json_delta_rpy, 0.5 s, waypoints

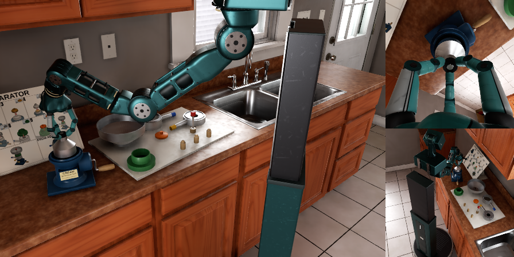R 650 133 204, 0 1 -100, -93 37 1, 22, tips 0 -19 151, 17 10 151, -16 9 151. Base. Camera -73 959 752, 26 -85 -46, -96 -29 1

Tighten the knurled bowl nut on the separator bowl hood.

{"arm": {"position": {"x": -0.4, "y": -0.8, "z": 1.9}, "rotation": {"roll": -0.6, "pitch": 0.0, "yaw": -46.4}, "grip": 0.12, "thumb": {"thumb_x": 0.0, "thumb_y": 29.5, "thumb_z": -18.2}, "index": {"index_x": -35.7, "index_y": -21.0, "index_z": -28.4}, "middle": {"middle_x": 34.5, "middle_y": -19.7, "middle_z": -27.9}}}
